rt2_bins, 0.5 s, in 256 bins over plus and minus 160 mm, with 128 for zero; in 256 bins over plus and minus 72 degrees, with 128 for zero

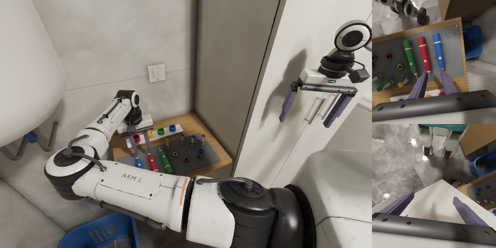R 441 7 270, 0 0 -100, 0 100 0, 128. L 373 593 66, 3 -2 -100, -54 84 -3, 41. Base. Camera -83 301 631, 75 16 -64, 21 -98 0

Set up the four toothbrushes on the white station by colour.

0 128 128 128 128 128 128 0 96 124 122 110 158 128 173 128 128 128
